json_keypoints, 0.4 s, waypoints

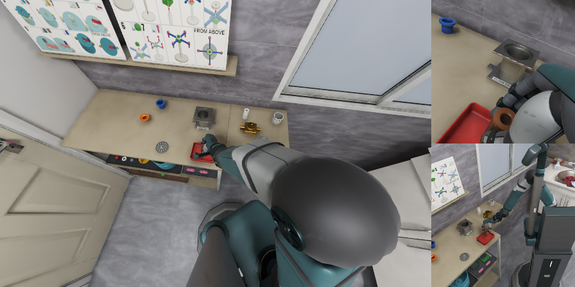R 56 517 93, -36 24 -90, 54 84 1, 18, tips 15 27 124, 21 58 125, 4 63 125. Base. Head 61 64. Camera -30 227 739, 21 39 -90, 88 -48 0
{"arm": {"points": [99.2, 487.9, 201.3, 45.4, 500.7, 93.1, 66.2, 532.8, 93.3], "thumb": [15.0, 27.1, 124.1], "index": [21.3, 58.3, 125.0], "middle": [3.7, 62.6, 124.9]}, "base": [0.0, 0.0, 0.000], "head": [1.073, 1.113]}

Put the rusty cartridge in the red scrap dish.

{"arm": {"points": [88.1, 501.2, 174.3, 47.5, 509.3, 61.1, 57.8, 530.0, 61.3], "thumb": [16.1, 44.7, 118.9], "index": [20.3, 48.0, 121.1], "middle": [4.4, 55.5, 122.0]}, "base": [0.1, 0.0, 0.000]}
